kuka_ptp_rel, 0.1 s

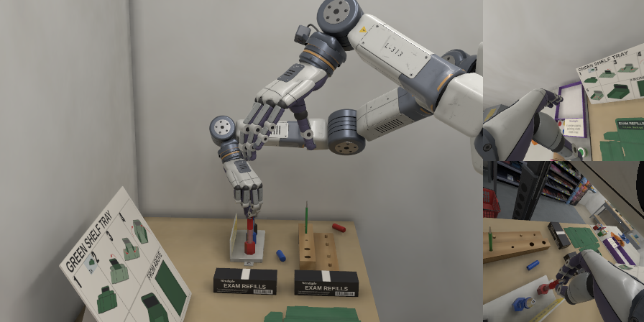R joints 28 53 -3 53 78 -112 -119, 432 -554 129, 0 0 -100, -15 99 0, 5, tips 15 36 124, 24 57 126, 6 55 125, -10 40 64, -21 39 58. L joints 91 12 -66 83 53 -98 61, 625 -8 452, 0 0 -100, -100 0 0, 96, tips 15 12 123, 21 -106 124, 4 -106 125, -13 -107 122, -28 -104 102. Torso joints 851. Base. Camera 1090 915 718, -38 -88 -27, -92 40 0

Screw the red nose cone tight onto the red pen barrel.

R: PTP_REL {A1 -5.09, A2 1.49, A3 2.46, A4 3.49, A5 4.09, A6 5.33, A7 7.53}
R: GRIP(0.0)
R: SET_ring({ring_x 0.0, ring_y 0.0, ring_z -1.5})
R: SET_little({little_x 0.0, little_y -0.1, little_z -1.1})
L: PTP_REL {A1 -0.09, A2 0.05, A3 -0.05, A4 0.30, A5 -0.07, A6 -0.06, A7 0.21}
SET_torso({t1 1.3})
